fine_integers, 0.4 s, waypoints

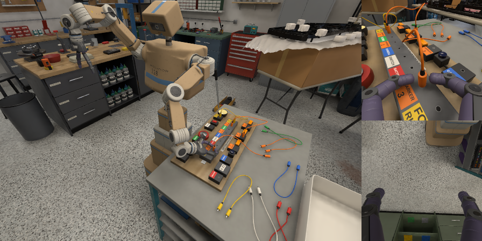R 431 -291 1221, 2 0 -100, 0 100 0, 126, tips 0 -74 146, 0 74 147. L 240 496 893, -81 45 -38, 47 88 5, 22, tips 0 20 130, 0 -19 131. Base. Camera 853 714 1551, -64 -48 -60, -60 80 0
43053,-29121,122131,17,31196,-16,12610,0,-7439,14612,0,7366,14673,24024,49581,89332,-4471,-19267,-3659,2235,0,1954,12991,0,-1941,13074,0,0,0

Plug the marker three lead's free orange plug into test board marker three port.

43058,-29115,122129,16,31193,-15,12610,0,-7436,14613,0,7361,14675,27778,47452,94526,-4462,-19253,-3679,2249,0,1972,12986,0,-1920,13070,15,-1,-1
